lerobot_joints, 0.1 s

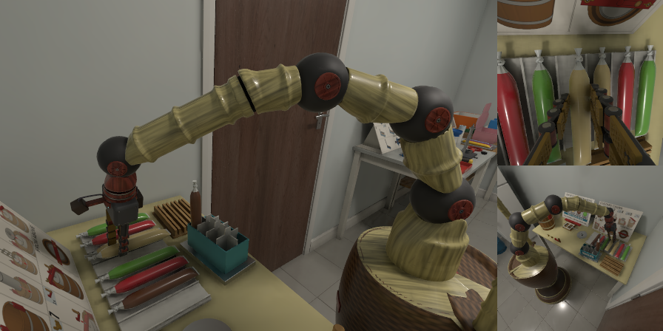R joints -16 31 36 52 -18 52 155, 794 144 69, 24 -19 -95, 74 -60 30, 29. Torso joints 88. Base. Camera 392 662 540, 15 -92 -37, -98 -19 7
{"j1.pos": -15.7, "j2.pos": 30.6, "j3.pos": 36.2, "j4.pos": 51.9, "j5.pos": -18.3, "j6.pos": 51.7, "j7.pos": 154.7, "grip.pos": 22, "t1.pos": 88.4, "forward.pos": 0.0, "left.pos": 0.0, "turn_left.pos": 0.0}

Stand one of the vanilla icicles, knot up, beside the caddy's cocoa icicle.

{"j1.pos": -13.8, "j2.pos": 23.2, "j3.pos": 37.1, "j4.pos": 56.6, "j5.pos": -10.7, "j6.pos": 48.9, "j7.pos": 148.3, "grip.pos": 0, "t1.pos": 88.4, "forward.pos": 0.1, "left.pos": 0.2, "turn_left.pos": 0.0}
